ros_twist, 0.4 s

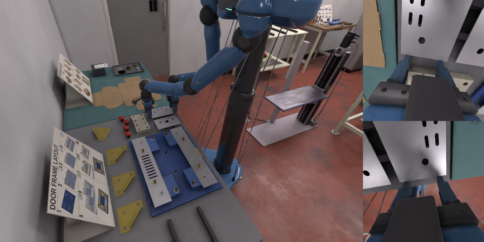R 305 -160 25, 1 1 -100, 17 -99 -1, 60. L 490 -129 28, -1 -1 -100, -17 99 -1, 60. Base. Camera 553 952 861, -21 -74 -64, -97 25 3

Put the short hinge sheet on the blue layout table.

right_twist: {linear: {x: 0.003, y: 0.005, z: 0.115}, angular: {x: -0.01, y: 0.00, z: 0.18}}
right_gripper: {position: 0.060}
left_twist: {linear: {x: -0.008, y: 0.034, z: 0.117}, angular: {x: 0.00, y: 0.01, z: 0.19}}
left_gripper: {position: 0.060}
cmd_vel: {linear: {x: 0.000, y: 0.000}, angular: {z: 0.000}}
